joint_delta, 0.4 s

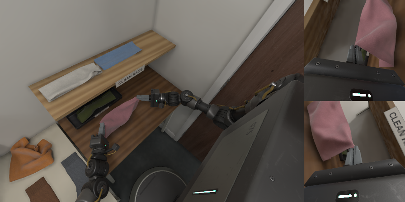R joints 2 21 -7 83 -36 13 -65, 554 -204 164, 74 66 -9, 21 -11 97, 2. L joints 32 28 -90 82 36 1 -31, 555 53 158, 74 -66 -8, -20 -10 -97, 2. Torso joints 910. Camera 224 172 868, 30 -49 -82, -73 -67 13

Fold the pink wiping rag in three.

R449504499513504497506498 L457504494512505493498498
